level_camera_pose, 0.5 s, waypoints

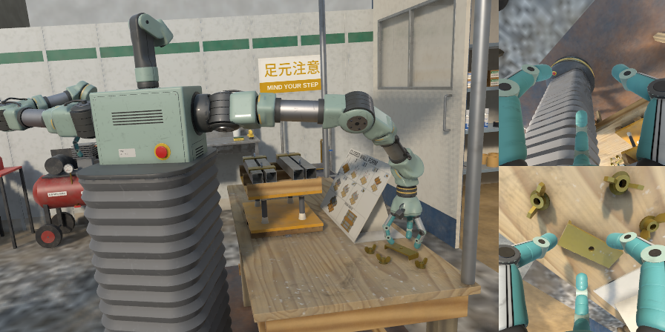R 466 518 1147, 0 100 0, -44 0 90, 70, tips 0 -43 146, 37 21 146, -37 21 147. L -647 223 1529, 0 100 0, 13 0 99, 84, tips 0 50 147, 43 -25 147, -43 -25 147. Base. Camera 537, -1 21 98, 100 7 0
R617630537500600500456500590070t500500500i500500500m500500500 L338556632500600500513500599084t500500500i500500500m500500500 B500500500

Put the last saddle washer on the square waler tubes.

R617638537500600500455500589046t500512500i490494500m511494500 Lm499500500
